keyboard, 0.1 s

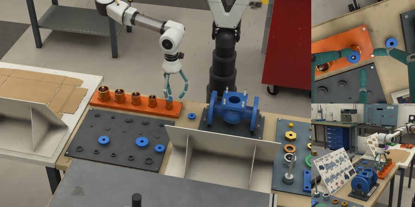R 55 1354 1648, 4 100 -4, 46 -5 -89, 48, tips 0 -32 200, 26 15 200, -26 14 200. Base. Camera 1445, -1 65 76, 100 2 0

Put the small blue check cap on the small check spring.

> d17 f6 s8 q3 j1 x2
